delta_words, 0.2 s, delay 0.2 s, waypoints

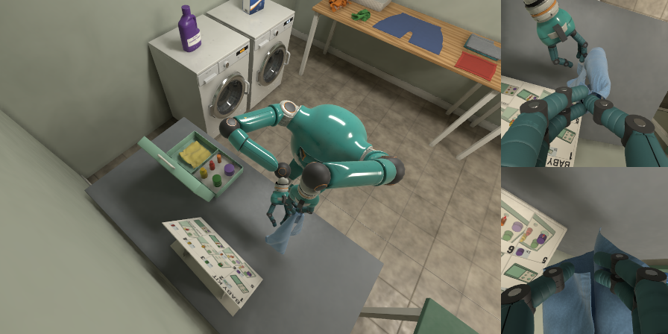R 175 1008 314, -2 61 -79, 97 20 13, 21, tips 0 -20 145, 12 18 147, -12 18 147. L 196 756 288, 1 100 0, 88 0 -47, 0, tips 0 7 145, 12 -4 146, -12 -5 147. Base. Camera 1967, 4 86 51, 100 -5 0

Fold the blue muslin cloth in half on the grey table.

R left 8 up 3 near 21 tipaway 0 close 1t500500500i500499500m500499500 L up 1 tipaway 0t500489494i500509496m500510495 B500500500
